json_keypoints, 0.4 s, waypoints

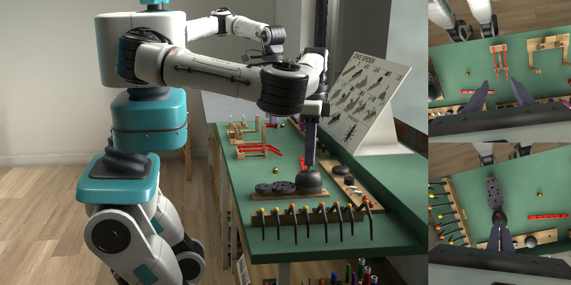R 455 -117 101, 0 0 -100, 34 94 0, 4. L 410 192 138, 0 0 -100, -2 100 0, 64. Base. Camera 161 -1146 497, 4 95 -31, 100 -5 -2
{"right": {"points": [454.7, -117.3, 220.7, 450.5, -128.5, 100.7, 458.9, -105.7, 100.7]}, "left": {"points": [409.9, 192.0, 258.3, 409.1, 234.1, 138.4, 410.7, 150.4, 138.2]}, "base": [0.0, 0.0, 0.000]}

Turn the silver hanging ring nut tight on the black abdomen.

{"right": {"points": [454.6, -116.9, 220.0, 445.6, -120.4, 100.0, 465.1, -114.9, 100.1]}, "base": [0.0, 0.0, 0.001]}
